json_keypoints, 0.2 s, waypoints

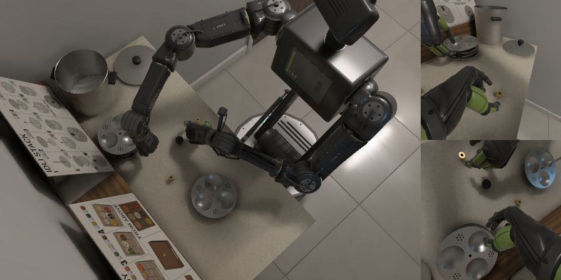R 602 -259 83, 23 -53 -81, -36 73 -58, 25, tips 15 27 125, 24 66 126, 6 67 125, -10 40 66, -22 39 60. L 389 -193 47, -43 -45 -78, -73 68 1, 30, tips 15 -16 125, 15 -78 125, 6 -43 74, -10 -40 66, -21 -39 60. Base. Camera 761 267 1349, -26 -27 -93, -76 65 2
{"right": {"points": [574.2, -195.1, 180.9, 610.4, -275.4, 96.3, 594.2, -242.4, 70.1], "thumb": [15.2, 26.6, 124.6], "index": [23.5, 66.3, 125.6], "middle": [6.2, 67.1, 125.4], "ring": [-9.8, 40.2, 65.9], "little": [-21.6, 39.1, 59.7]}, "left": {"points": [440.3, -138.5, 140.5, 370.6, -175.6, 46.8, 407.1, -209.8, 46.5], "thumb": [14.9, -15.7, 124.6], "index": [15.4, -78.1, 125.2], "middle": [6.5, -43.4, 74.4], "ring": [-9.8, -40.0, 66.3], "little": [-21.4, -39.2, 59.7]}, "base": [0.0, 0.0, 0.000]}

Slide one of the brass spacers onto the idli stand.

{"right": {"points": [574.8, -199.5, 161.3, 611.0, -280.0, 76.8, 594.7, -246.8, 50.5], "thumb": [15.3, 26.7, 124.7], "middle": [6.2, 68.0, 124.8], "ring": [-9.9, 40.1, 65.9], "little": [-20.9, 39.6, 59.2]}, "left": {"points": [431.9, -148.3, 123.2, 364.5, -187.8, 29.5, 396.1, -217.3, 29.2], "thumb": [14.9, -20.0, 124.6], "index": [15.4, -73.0, 125.2], "middle": [6.2, -43.4, 73.9], "ring": [-9.8, -39.9, 66.3], "little": [-20.8, -39.4, 59.2]}, "base": [0.0, -0.1, 0.000]}
